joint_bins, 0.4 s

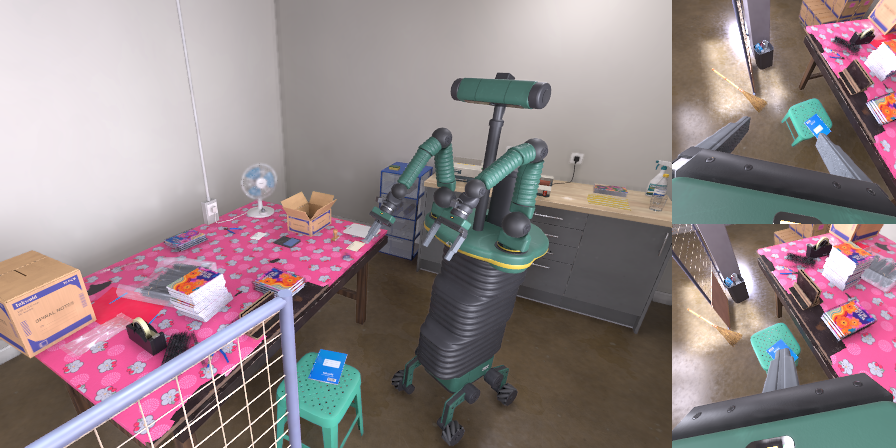R joints -6 7 -10 135 -59 -4 42, 521 -213 1107, 65 0 -76, 20 -97 16, 0. L joints -2 -9 2 126 1 27 -1, 488 164 1213, 57 -4 -82, -8 -100 0, 110. Torso joints 726. Base. Camera 1442 986 1865, -48 -77 -41, -85 53 0

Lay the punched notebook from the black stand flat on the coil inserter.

131 128 130 128 124 127 131 1 128 128 129 128 126 128 130 255 128 91 188 112
